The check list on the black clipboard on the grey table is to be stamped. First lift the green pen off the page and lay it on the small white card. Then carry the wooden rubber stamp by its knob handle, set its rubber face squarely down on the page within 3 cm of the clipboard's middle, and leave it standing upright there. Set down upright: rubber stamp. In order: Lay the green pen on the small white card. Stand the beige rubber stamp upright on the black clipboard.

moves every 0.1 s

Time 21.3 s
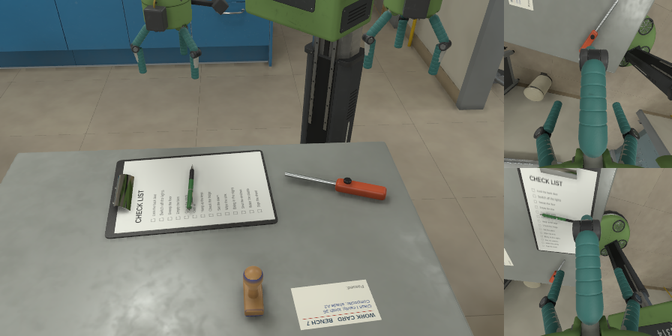C539 R463603448500600500426500567102e435555512 L559588425500600500426500567102e624541450

hold
R496500505
R491500513
R482500526
R474500538
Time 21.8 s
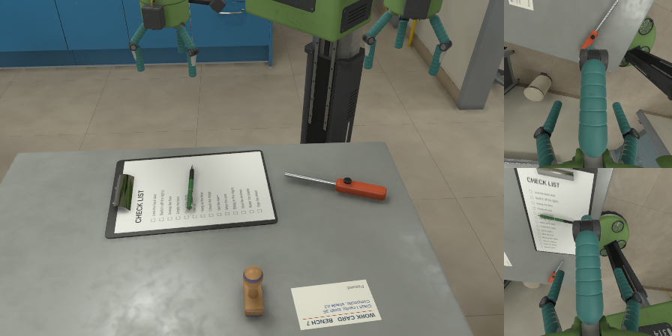C539 R461603451500600500426500567102e432555515 L560588424500600500426500567102e624541450

R472500542
R475500538
R482500526
R490500514
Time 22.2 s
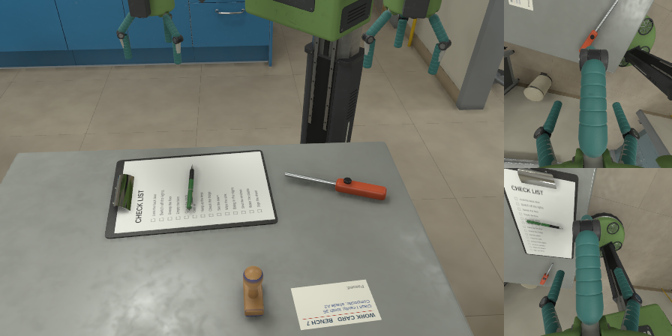C539 R453603463500600499426501567102e424556527 L559588425500600500426500567102e624541450

hold
hold
hold
hold
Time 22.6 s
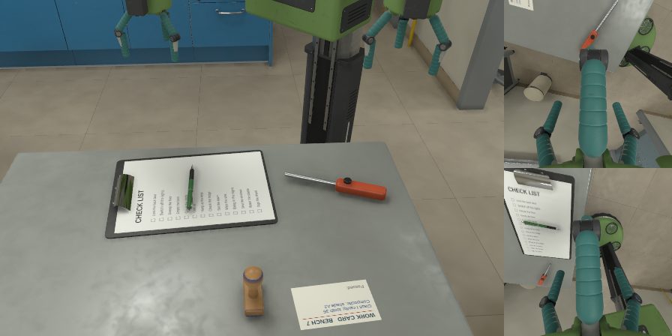C539 R452603465500600500426500567102e423556528 L559588425500600500426500567102e624541450

hold
L500501499500499500500
L499502497501498502500
L498505494502495503500e502511494
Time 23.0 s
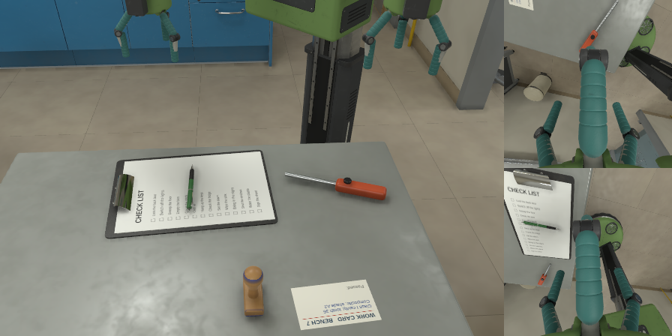C539 R452603465500600500426500567102e423556528 L559589424500600500425500566102e624541450

L496508490503493506500e504518492
L495512486504490507500e504525488
L493516483505488509500e503530486
L490521480506485509500e501536482
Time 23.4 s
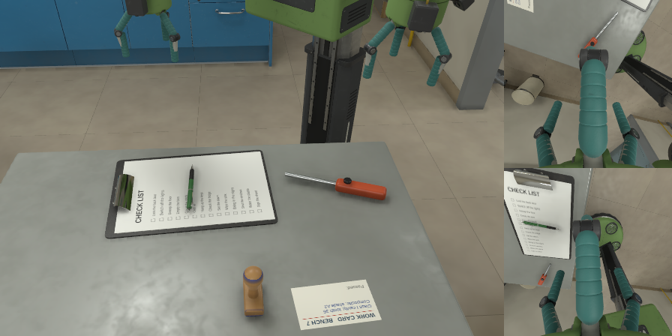C539 R452603465500600500426500567102e423556528 L558592421492600504420492559102e625548447

L485526479508483510500e499541480
L480531478510482510500e494546476
R500500500 L475536478511482510500e489549474
L468540478512482508500
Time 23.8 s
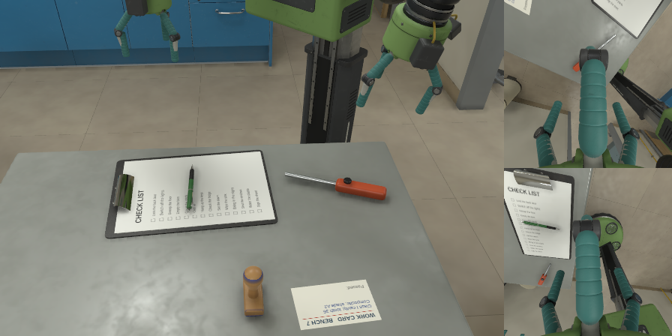C539 R452603465500600500426500567102e423556528 L553601414480597511412477541102e624562440

L461544481513482506500e475554469
L454548484514483504500e466552468
L446549489514484502500e460548470
L439550494514485500500e453544471
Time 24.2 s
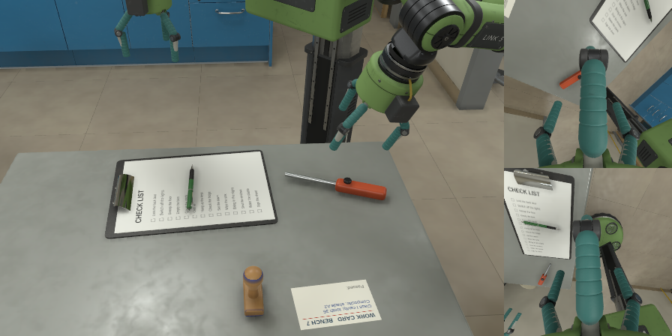C539 R452603465500600500426500567102e423556528 L539615408472593521407467519102e614579430

L433548500512487497500e445541472
L428547506510489494500e437536474
L426544512507491492500e433529477
L425540516504493490500e428521480
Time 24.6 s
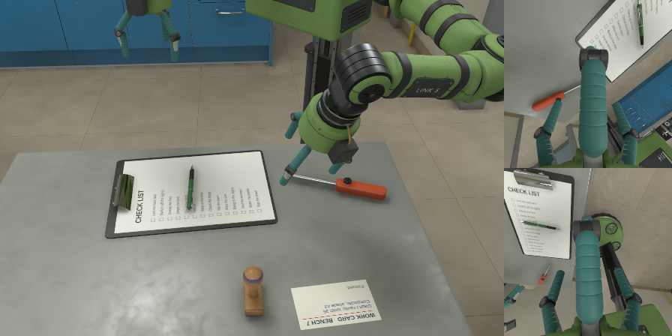C539 R452603465500600500426500567102e423556528 L518630409473592530404471503102e595591422

L427535519501495489500e427515485
L430531521498496488500e426508489
L434526522494496488500e428503494
L439522522491497489500e432498498
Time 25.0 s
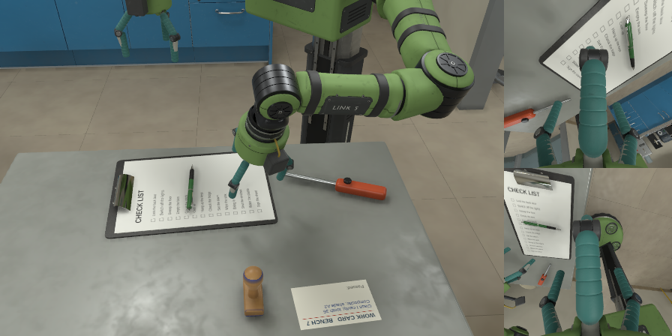C539 R452603465500600500426500567102e423556528 L495641416484594529401484498102e572595418

L445517520489497489500e436494502
L451513518488498491500e441489504
L457509515487498492500e446489507
L463507512487499493500e454487508
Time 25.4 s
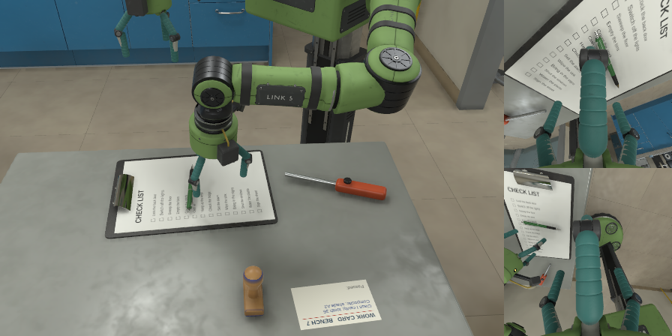C539 R452603465500600500426500567102e423556528 L479646422494598517400494497102e552592419

L469504509487499495500e459489509
L475502507488499496500e468489508
L480501505490499498500e475491507
L486500503493499498500
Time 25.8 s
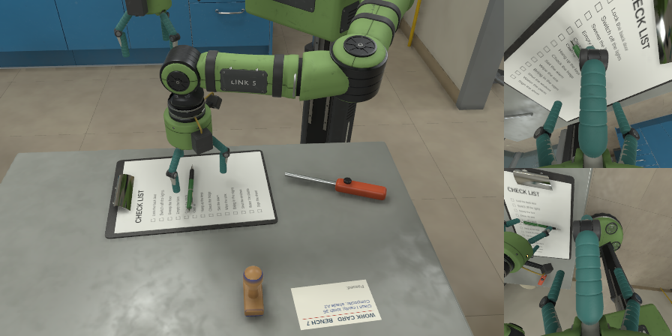C539 R452603465500600500426500567102e423556528 L470647424499600504400499496102e540589421

L491500502
hold
L498500501499500500500
L500500500
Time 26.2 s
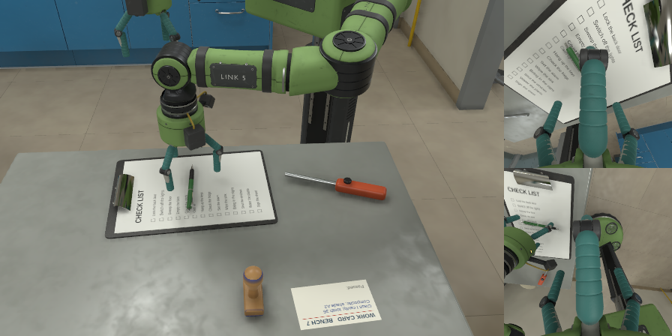C539 R452603465500600500426500567102e423556528 L468647425500600500400500495102e537588422

hold
hold
L500509500500500500460
L500517500500501500460
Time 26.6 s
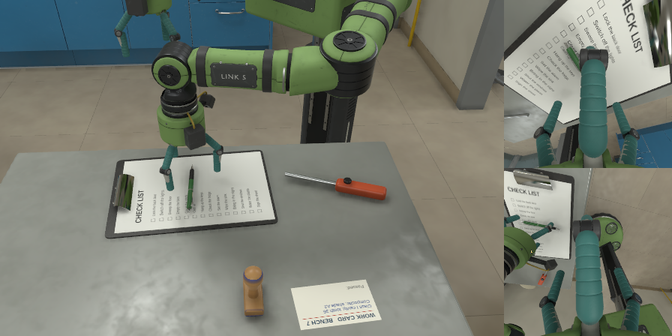C539 R452603465500600500426500567102e423556528 L468647425500600500400500495101e538588422

L500523500500501500460
L500522500500500500467
L500515501
hold
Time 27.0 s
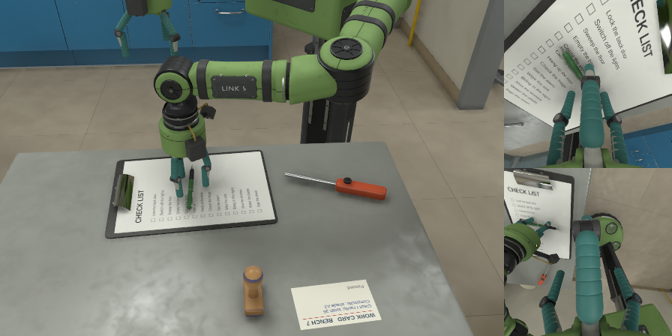C539 R452603465500600500426500567102e423556528 L468654425500600500400500496052e537591423

L500503500
L500501500500500500460
L500501500500500500460
L500500500500500500460
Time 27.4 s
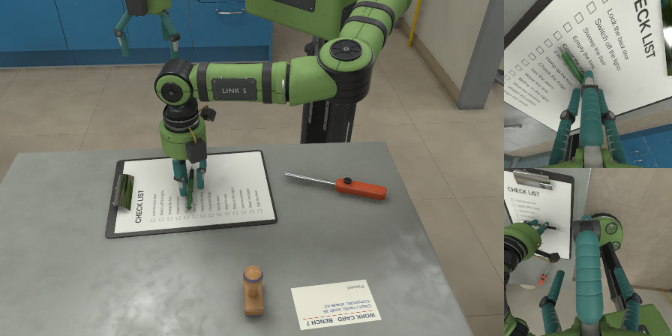C539 R452603465500600500426500567102e423556528 L468655425500600500400500496018e537592423

L500500500500500500481
hold
hold
L500489500
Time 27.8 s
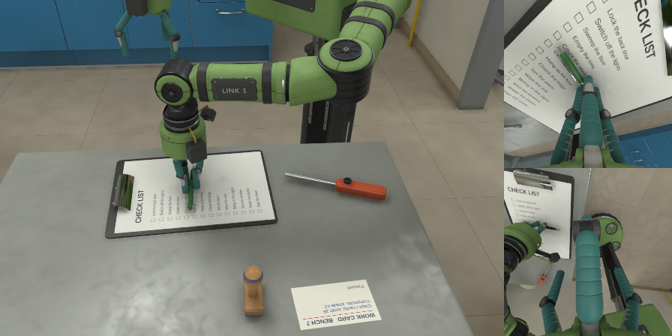C539 R452603465500600500426500567102e423556528 L468655425500600500400500496015e537592423

L500477500500501500500
L502458498500504500500
L505446495500509500500e505472492
L514443486500515500500e513469489
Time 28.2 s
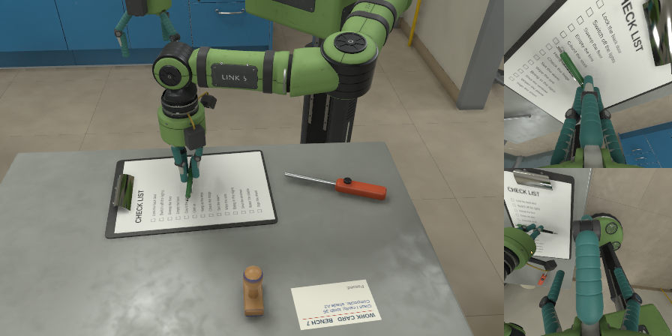C539 R452603465500600500426500567102e423556528 L468645425500600500400500499015e538587422

L522449478500520500500
L532466467500523500500
L539482461501525500500
L544494456501526499500
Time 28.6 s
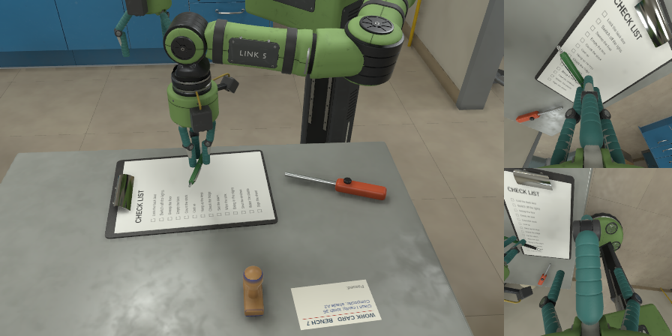C539 R452603465500600500426500567102e423556528 L476632416500600500402500522015e546580418

L546498454500526499500
L546500454500526500500
L546500454500526500500
L546500454500526500500e535495496
